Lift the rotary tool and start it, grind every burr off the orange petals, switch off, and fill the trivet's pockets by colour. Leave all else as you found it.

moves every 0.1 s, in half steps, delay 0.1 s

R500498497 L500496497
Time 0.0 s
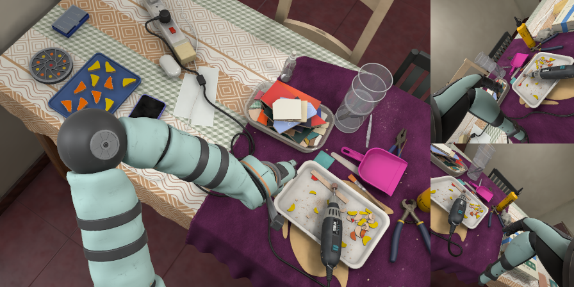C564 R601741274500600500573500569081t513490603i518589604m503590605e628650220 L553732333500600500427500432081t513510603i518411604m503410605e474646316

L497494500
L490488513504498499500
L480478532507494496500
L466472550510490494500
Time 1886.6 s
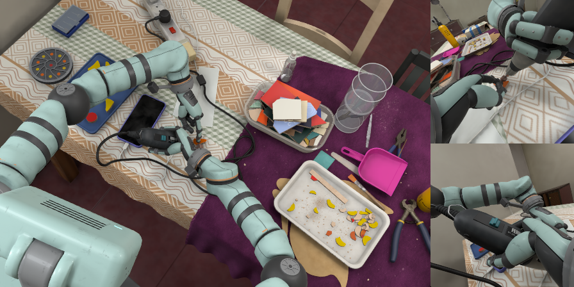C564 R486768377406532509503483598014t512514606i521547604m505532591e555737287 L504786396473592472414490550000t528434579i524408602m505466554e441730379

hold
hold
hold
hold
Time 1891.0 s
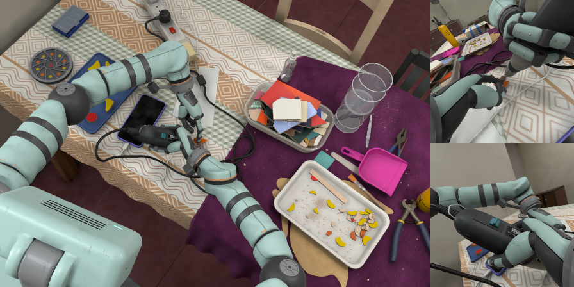C564 R486768379406533513508482598014t513514606i521547604m505532591e554738287 L504786396473592472414490550000t528434579i524408602m505466554e441730379

Li494512503
hold
R500498500500500500500
Li494512504
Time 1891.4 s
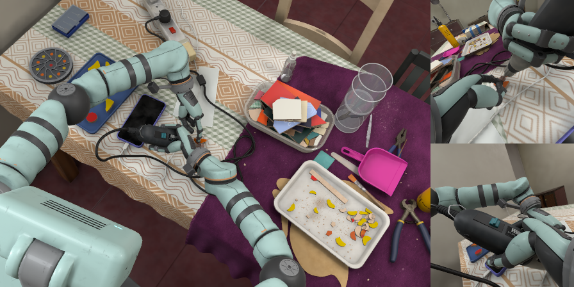C564 R486768379406533513508482598014t513514606i521547604m505532591e554738287 L504786396473592472414490550000t528434579i524408602m505466554e441730379

hold
R498496501
Li494511503
Li494510503
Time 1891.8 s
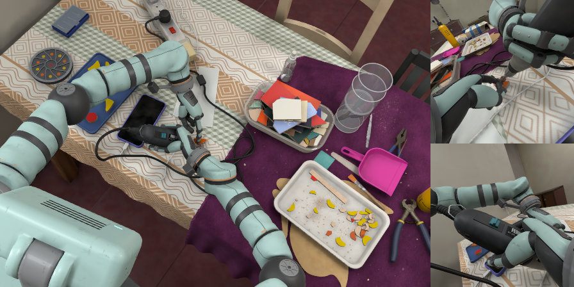C564 R486768379406533514508483598014t513514606i521547604m505532591e554738287 L504786396473592472414490550000t528434579i524408602m505466554e441730379

hold
R500496500500500500500
hold
hold
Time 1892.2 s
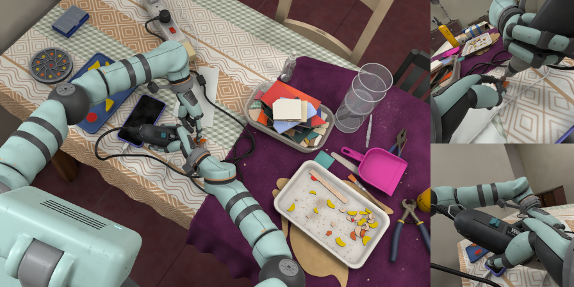C564 R486768379407533514509483598014t513514606i521547604m505532591e554738287 L504786396473592472414490550000t528434579i524408602m505466554e441730379

R501496502
R501496502502500499500
hold
Li494510502
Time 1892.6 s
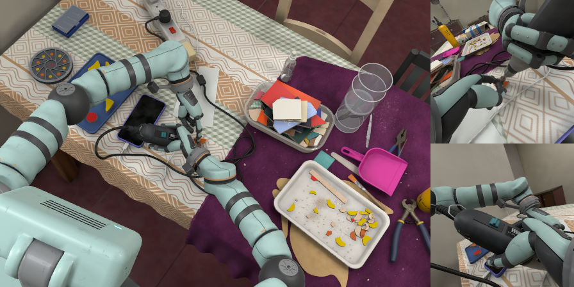C564 R486768380407533515509483598014t513514606i521547604m505532591e554738287 L504786396473592472414490550000t528434579i524408602m505466554e441730379

hold
hold
R500496500500500500500 Li494509503
Li494510503
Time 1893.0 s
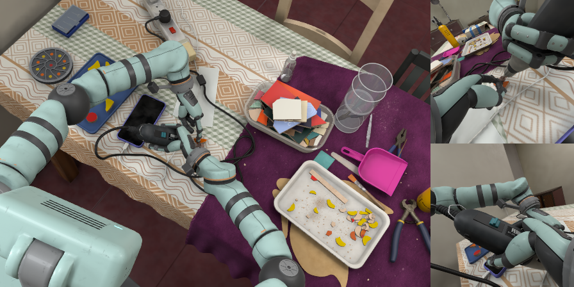C564 R486768380407533515510482598014t513514606i521547604m505532591e554739287 L504786396473592472414490550000t528434579i524408602m505466554e441730379

R500498500
Li494510503
R501496502
Li494509503
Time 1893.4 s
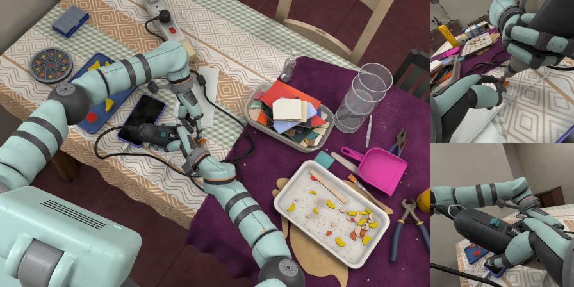C564 R486768380407533515510483598014t513514606i521547604m505532591e554739287 L504786396473592472414490550000t528434579i524408602m505466554e441730379

R500496500
hold
hold
hold
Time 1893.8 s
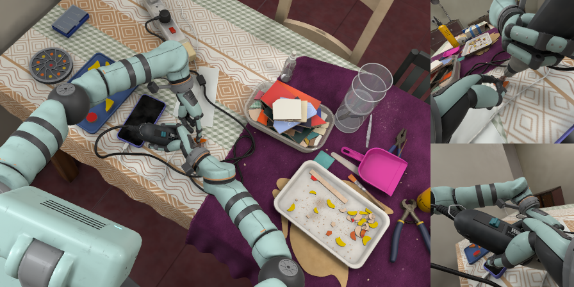C564 R486768380407533515510483598014t513514606i521547604m505532591e554739287 L503786396473592472414490550000t528434579i524408602m505466554e441730379

R500496500502500499500
hold
R498496501500500500500
R498496501500502500500
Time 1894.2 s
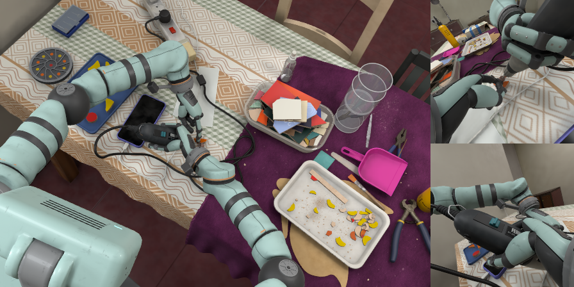C564 R486768380407533516511482598014t513514606i521547604m505532591e554739287 L503786396473592472414490550000t528434579i524408602m505466554e441730379

hold
Li493509502
hold
R501496502
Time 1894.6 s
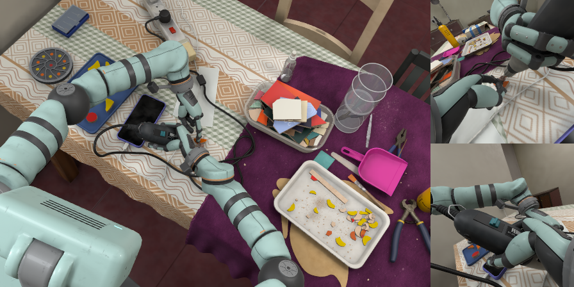C564 R486768381407533518512483598014t513514606i521547604m505532591e554739287 L503786396473592472414490550000t528434579i524408602m505466554e441730379

hold
R500496500500500500500 Li494510503
hold
R500498500
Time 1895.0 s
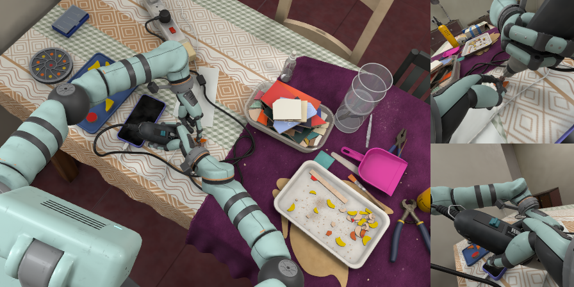C564 R486768381407533518513483598014t513514606i521547604m505532591e553739287 L504786396473592472414490550000t528434579i524408602m505466554e441730379

hold
hold
hold
R501496502
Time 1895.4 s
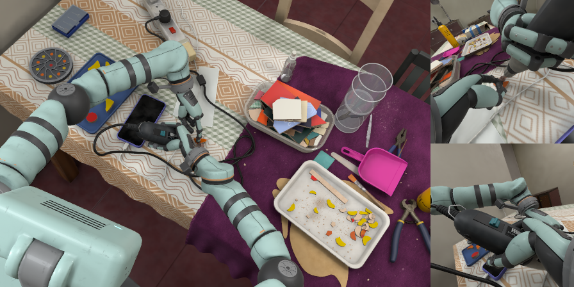C564 R486768381407533518513483598014t513514606i521547604m505532591e553739287 L504786396473592472414490550000t528434579i524408602m505466554e441730379

hold
R500496500500500500500
hold
hold
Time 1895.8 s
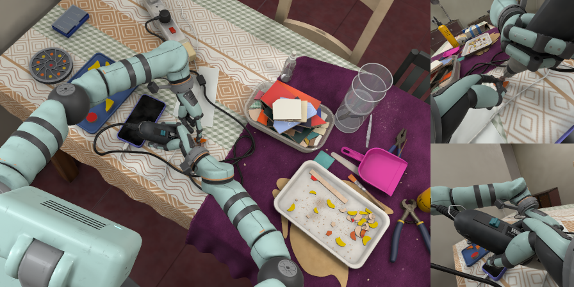C564 R486768381407533518513483598014t513514606i521547604m505532591e553739287 L504786396473592472414490550000t528434579i524408602m505466554e441730379

hold
R500496500502500499500
Li494510504
hold
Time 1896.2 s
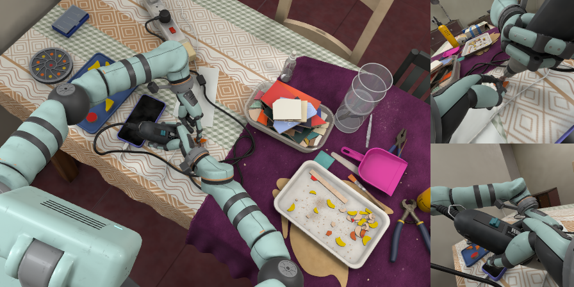C564 R486768381408533519514483597014t513514606i521547604m505532591e553740287 L504786396473592472414490550000t528434579i524408602m505466554e441730379

R501496502 Li494509503
Li494510503
Li494511503
Li494510503
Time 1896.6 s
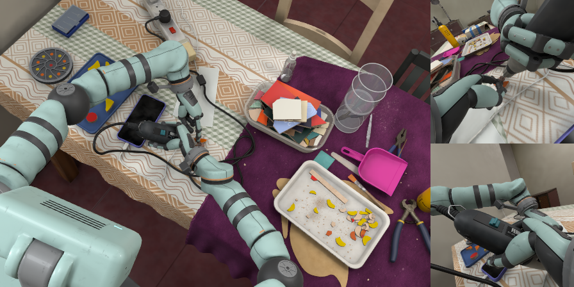C564 R486768381408533519514483597014t513514606i521547604m505532591e553740287 L503786396473592472414490550000t528434579i524408603m505466554e441730379

hold
R500498500500500500500
hold
Li494510502
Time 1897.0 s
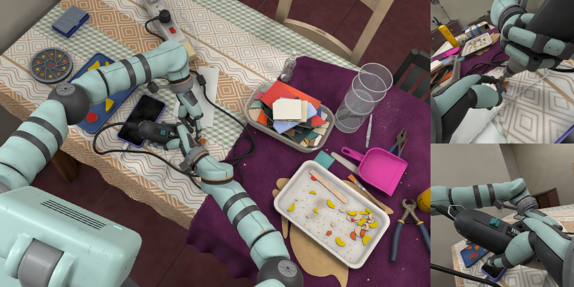C564 R486768382408533520515483597014t513514606i521547604m505532591e553740287 L503786396473592472414491550000t528434579i524408603m505466554e441730379

hold
R501496502
Li495509502
hold
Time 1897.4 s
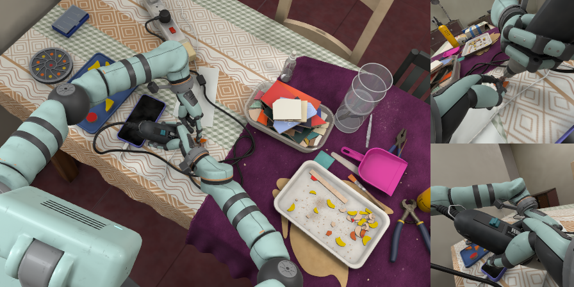C564 R486768382408533520515483597014t513514606i521547604m505532591e553740287 L504786396473592472414490550000t528434579i524408602m505466554e441730379

hold
R500496500500500500500
hold
hold
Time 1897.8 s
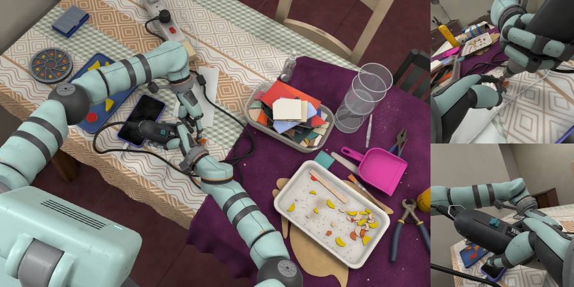C564 R486768382408533520515483597014t513514606i521547604m505532591e553740287 L504786396473592472414490550000t528434579i524408602m505466554e441730379

Li494510503
R501496502503500500500
hold
hold
